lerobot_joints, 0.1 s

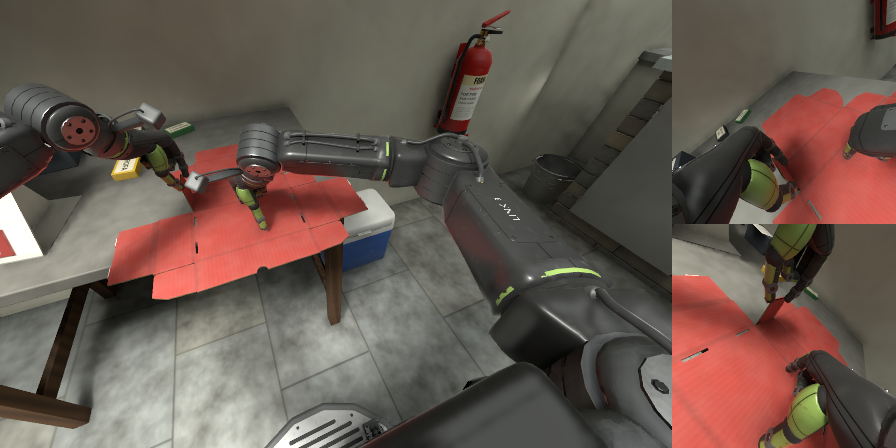R joints 87 22 -84 90 57 -72 56, 568 -12 24, -1 0 -100, 96 27 -1, 65, tips 15 -7 124, 15 101 125, 6 44 74, -10 41 64, -22 39 59. L joints 94 33 -83 80 75 -61 37, 634 105 104, 4 -16 -99, -96 27 -8, 13, tips 14 -27 124, 15 -66 125, 6 -44 75, -10 -40 66, -21 -39 59. Torso joints 235. Base. Camera 99 -30 425, 64 -26 -72, -38 -93 0
{"right_j1.pos": 86.8, "right_j2.pos": 21.9, "right_j3.pos": -84.2, "right_j4.pos": 90.0, "right_j5.pos": 57.5, "right_j6.pos": -72.2, "right_j7.pos": 55.5, "right_grip.pos": 67, "right_thumb_x.pos": 15.1, "right_thumb_y.pos": -7.2, "right_thumb_z.pos": 124.2, "right_index_x.pos": 15.1, "right_index_y.pos": 101.4, "right_index_z.pos": 125.1, "right_middle_x.pos": 6.1, "right_middle_y.pos": 43.5, "right_middle_z.pos": 73.6, "right_ring_x.pos": -10.0, "right_ring_y.pos": 40.8, "right_ring_z.pos": 63.9, "right_little_x.pos": -21.6, "right_little_y.pos": 38.6, "right_little_z.pos": 58.7, "left_j1.pos": 94.0, "left_j2.pos": 33.0, "left_j3.pos": -82.6, "left_j4.pos": 79.7, "left_j5.pos": 74.8, "left_j6.pos": -60.6, "left_j7.pos": 36.7, "left_grip.pos": 13, "left_thumb_x.pos": 14.5, "left_thumb_y.pos": -27.4, "left_thumb_z.pos": 124.2, "left_index_x.pos": 15.1, "left_index_y.pos": -66.5, "left_index_z.pos": 125.0, "left_middle_x.pos": 6.3, "left_middle_y.pos": -43.5, "left_middle_z.pos": 74.8, "left_ring_x.pos": -9.8, "left_ring_y.pos": -40.0, "left_ring_z.pos": 65.8, "left_little_x.pos": -21.4, "left_little_y.pos": -39.2, "left_little_z.pos": 59.2, "t1.pos": 235.3, "forward.pos": 0.0, "left.pos": 0.0, "turn_left.pos": 0.0}

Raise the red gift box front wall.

{"right_j1.pos": 86.3, "right_j2.pos": 24.5, "right_j3.pos": -82.8, "right_j4.pos": 87.8, "right_j5.pos": 63.9, "right_j6.pos": -65.4, "right_j7.pos": 38.0, "right_grip.pos": 66, "right_thumb_x.pos": 15.1, "right_thumb_y.pos": -6.1, "right_thumb_z.pos": 124.3, "right_index_x.pos": 15.3, "right_index_y.pos": 100.7, "right_index_z.pos": 125.2, "right_middle_x.pos": 6.1, "right_middle_y.pos": 43.7, "right_middle_z.pos": 73.9, "right_ring_x.pos": -10.0, "right_ring_y.pos": 40.3, "right_ring_z.pos": 65.9, "right_little_x.pos": -20.6, "right_little_y.pos": 39.5, "right_little_z.pos": 60.0, "left_j1.pos": 93.7, "left_j2.pos": 41.1, "left_j3.pos": -84.0, "left_j4.pos": 100.5, "left_j5.pos": 65.8, "left_j6.pos": -59.5, "left_j7.pos": 47.2, "left_grip.pos": 18, "left_thumb_x.pos": 15.5, "left_thumb_y.pos": -24.0, "left_thumb_z.pos": 124.2, "left_index_x.pos": 15.1, "left_index_y.pos": -69.9, "left_index_z.pos": 125.0, "left_middle_x.pos": 6.3, "left_middle_y.pos": -43.4, "left_middle_z.pos": 74.8, "left_ring_x.pos": -9.8, "left_ring_y.pos": -40.0, "left_ring_z.pos": 65.9, "left_little_x.pos": -21.1, "left_little_y.pos": -39.2, "left_little_z.pos": 59.3, "t1.pos": 233.6, "forward.pos": 0.0, "left.pos": 0.0, "turn_left.pos": 0.0}
